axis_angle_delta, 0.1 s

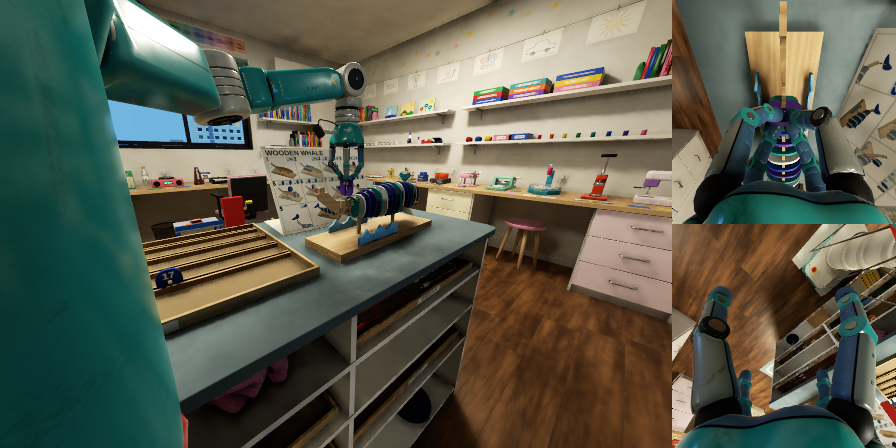R 372 -196 1179, 0 0 -100, 0 100 0, 126, tips 0 -73 123, 72 0 123, 0 72 123, -72 0 123. L 522 518 1030, 0 -1 -100, -75 67 -1, 6, tips 0 10 122, 10 0 122, 0 -9 122, -9 0 122. Base. Head 52 17. Camera 135 73 1088, 59 75 -30, 78 -62 0

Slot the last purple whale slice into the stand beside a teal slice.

left position: 0.0 0.0 -0.2; rotation: 0.81 -0.59 0.00 1.0; gripper: 0.0; thumb: 0.0 -1.5 -0.9; index: -2.2 0.0 -1.6; middle: 0.1 2.2 -1.4; ring: 2.1 0.0 -1.5
base: 0.0 0.0 0.0
